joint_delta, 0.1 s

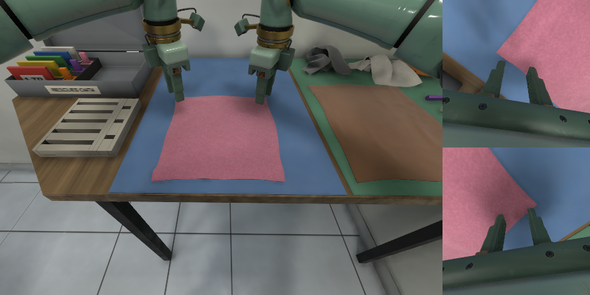R joints 131 14 -95 60 -120 117 -51, 716 -107 34, 2 -3 -100, 84 -54 3, 35. L joints 133 15 -97 62 -116 115 -50, 711 113 44, 2 2 -100, -84 -54 -3, 35. Torso joints 36. Base. Head 0 49. Camera 308 0 294, 66 0 -75, 0 -100 0

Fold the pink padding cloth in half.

R494483499454512495452500 L493486499460510496457500 B500500500 E500500
